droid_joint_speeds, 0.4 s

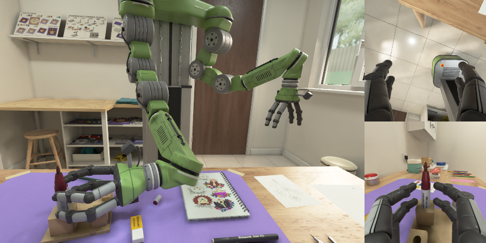R joints -3 17 32 18 57 110 -13, 548 -427 77, 2 -100 -4, -100 -2 2, 33, tips 18 -24 146, 18 24 147, -18 24 146, -18 -24 147. L joints 25 -35 89 62 67 -157 132, 399 349 133, 0 0 -100, 0 -100 0, 126, tips 18 74 147, 18 -74 147, -18 -74 147, -18 74 147. Torso joints 643. Base. Camera 914 -351 301, -89 39 -23, 40 92 3

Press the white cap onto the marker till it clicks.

[-0.13, -0.62, 0.70, 0.32, 0.22, 0.03, -0.42, 0.75, 0.000, 0.000, 0.000, 0.000, 0.000, 0.000, 0.000, -0.003, 0.000, 0.000, 0.003, 0.000, 0.00, -0.01, 0.01, 0.01, 0.00, 0.00, 0.00, 0.00, 0.000, 0.000, 0.000, 0.000, 0.000, 0.000, 0.000, 0.000, 0.000, 0.000, 0.000, 0.000, 0.000, 0.000, 0.000, 0.000]
